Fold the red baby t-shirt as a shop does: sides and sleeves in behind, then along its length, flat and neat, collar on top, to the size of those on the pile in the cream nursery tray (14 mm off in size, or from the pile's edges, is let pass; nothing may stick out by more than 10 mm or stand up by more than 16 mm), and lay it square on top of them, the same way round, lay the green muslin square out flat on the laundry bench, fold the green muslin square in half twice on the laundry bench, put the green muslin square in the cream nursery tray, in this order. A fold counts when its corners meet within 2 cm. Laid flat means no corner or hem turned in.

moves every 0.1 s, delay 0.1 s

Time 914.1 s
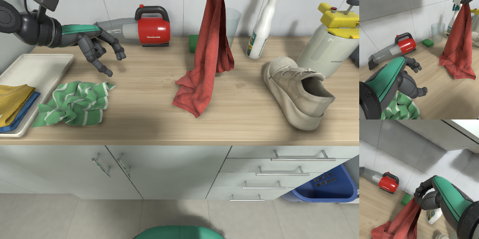C552 R519534375476587543500455590000t516545622i524554624m506555624r490543556l478542551e601532288 L454570355547588495476508403054t515488624i524418625m507419625r490460566l478461559e387562264 E500546

R494513508496501501500 L506498503500504501500
R497514504496503500500 L506498503500504501500
R499517499496506500500 L506498503500504502500
R500521496496508500500 L506498503500504502500
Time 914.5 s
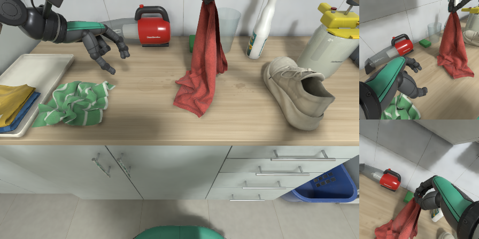C552 R517540378477589538503461592000t516545622i524554624m506555624r490543556l478542551e597533291 L456569356545589492470507405054t515488624i524418625m507419625r490460566l478461559e389562268 E500546

R499525493495509501500 L506497503500504502500
R499527491494509501500 L507497503500504502500
R501526487495508501500e501505499 L506497504500504502500
R503524483495507503500 L506498504500504502500
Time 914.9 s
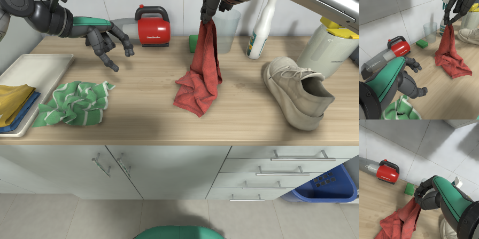C552 R517551374480592534516469594000t516545622i524554624m506555624r490543556l478542551e595536292 L459568358542590490464506407054t515488624i524418625m507419625r490460566l478461559e392562272 E500546

R506523476495507504500 L507498503500504502500
R507523470495507504500 L507497503500504502500
R508522466495506504500t501514494 L507498503500504502500
R509521466494506504500 L506498504500504502500
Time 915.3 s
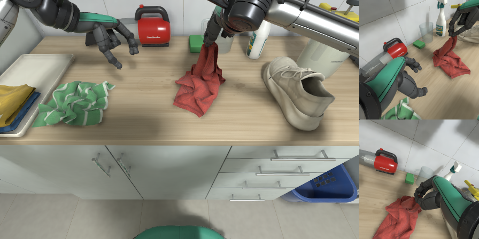C552 R519562363478593530527476593000t516545622i524554624m506555624r490543556l478542551e599540289 L462567359539591487458504409054t515488624i524418625m507419625r490460566l478461559e395561277 E500546

R508520468495505503500e513505488 L506498504500504502500
R507519471496504503500 L506497504500504502500
R506517473496503503500m499491496 L507498503500504502500
R506516475496502504500 L506498503500504502500
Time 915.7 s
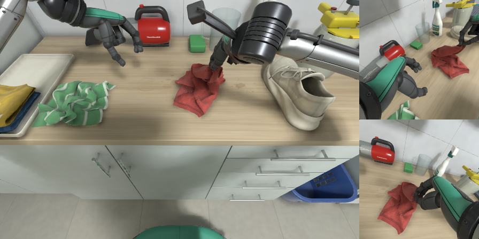C552 R523570350475593526535484592000t516546622i524554624m506555624r490543556l478542551e605543284 L464567361535592484452503412054t515488624i524418625m507419625r490460566l478461559e398560281 E500546

R506515477496502503500 L506498503500504502500
R505514478496502503500 L505498503500503502500
R504513479497502503500 L505498502500503502500
R504512480497502503500 L505498502500503501500
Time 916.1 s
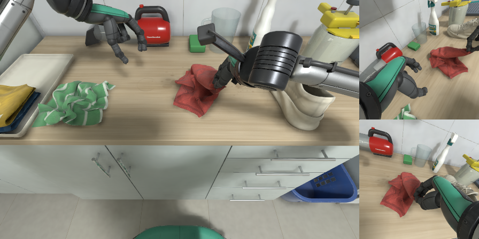C552 R525577339471593522539490592000t516546622i524554624m506554624r490543556l478542551e609546278 L467566362531593482447501415054t515488624i524418625m507419625r490460566l478461559e401559284 E500546

R504510482497502502500 L504498502500503501500
R503509484498501502500 L504499502500503501500
R503508486498501502500e506498492 L504498502500502501500
R502506489498501502500 L503498502500502501500
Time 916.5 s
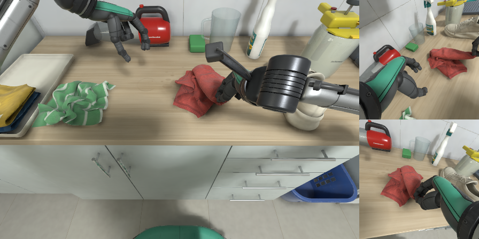C552 R527582332468593520541495591000t516546622i524554624m506554624r490543556l478542551e613548273 L469565363529594480444500417054t515488624i524418625m507419625r490460566l478461559e404558286 E500546

R501503493
hold
hold
L500500500
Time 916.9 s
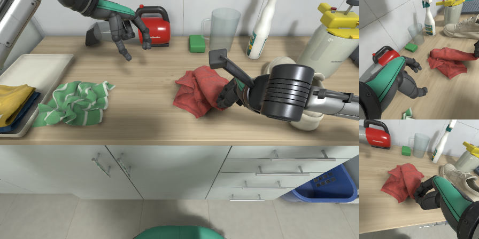C552 R527583329467593519542496591000t516546622i524554624m506554624r490543556l478542551e614547272 L469565363528594480442500418054t515488624i524418625m507419625r490460566l478461559e405557287 E500546

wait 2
R498498498499498502500 L500500501501501500500
R496498495498496504500 L500500503501502501500
R495498493497494505500 L500499504501502501500
R494497493497492505500 L501499505501502501500
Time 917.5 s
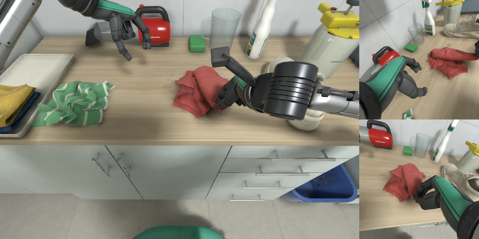C552 R526583328464592517539499592000t516546622i524554624m506554624r490543556l478542551e615547271 L469565364527594480441500419054t515488624i524418625m507419625r490460566l478461559e406557288 E500546

R493497492497491506500i498492497 L501499506501503501500
R493497491497491507500 L500500506501503501500
R492497491496491507500 L500500506501503501500
R492496491496491507500 L500499506501504502500
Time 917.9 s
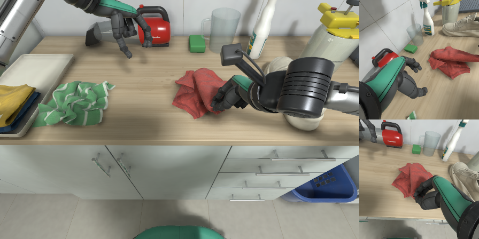C552 R523581325455589507527506596000t516546622i524553624m505554624r490543556l478542551e618545266 L469565367525595480438500422054t515488624i524418625m507419625r490460566l478461559e408556290 E500546

R492496491496490507500 L500499507501504502500
R491497491496490507500 L501500507502503501500
R492497491497491507500t501514494 L501500507502503501500
R492497491497491507500 L500499506501503501500
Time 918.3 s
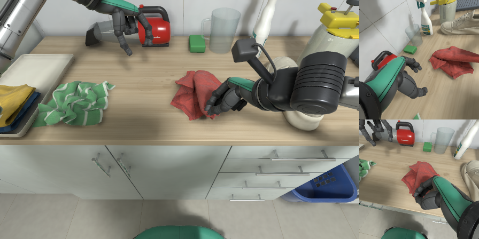C552 R518580320446584495512514598000t516546622i524553624m505554624r490543556l478542551e620544263 L469565370522596481434500425054t515488624i524418625m507419625r490460566l478461559e410554292 E500546

R492497492497491507500 L500499505501503501500
R493498493497492506500i498494498 L500499505501503501500
R494498493497493505500 L500499505501502501500
R495498495497495504500 L500500504501502501500
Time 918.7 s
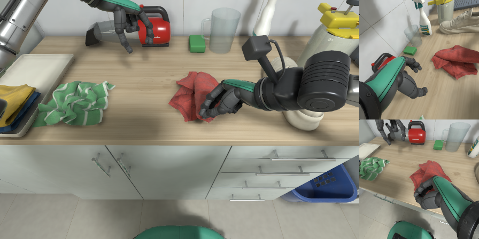C552 R515579316439578483497519598000t516547622i524552624m505554624r490543556l478542551e621543260 L469565372519596481430500428054t515488624i524418625m507419625r490460566l478461559e413552294 E500546

R498499497499497502500i498492497
R499499499500499501500m500491496
hold
hold
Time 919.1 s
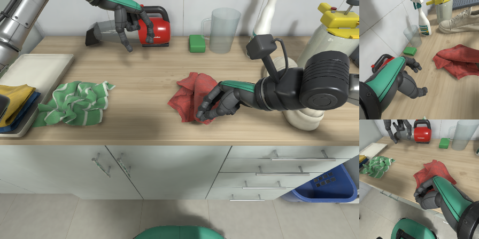C552 R513578315437575479492521597000t516547622i524553625m506554624r490543556l478542551e621543260 L469565373518597482429500430054t515488624i524418625m507419625r490460566l478461559e414551295 E500546

Rt501514493i498491496
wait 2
R498500500i497492497 B499498500
R496500501 B498496500
R495500502 B498494500
R494499503 B497493500
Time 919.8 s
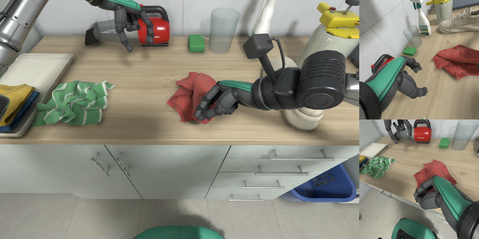C552 R512578315437575479492521597000t516547622i524553625m506554624r490543556l478542551e621544261 L469565373518597482429500430054t515488624i524418625m507419625r490460566l478461559e414551295 E500546

R491500504 B496491500
R489500504 B496490500
R489499504 B495489500
R488499505 B494487500
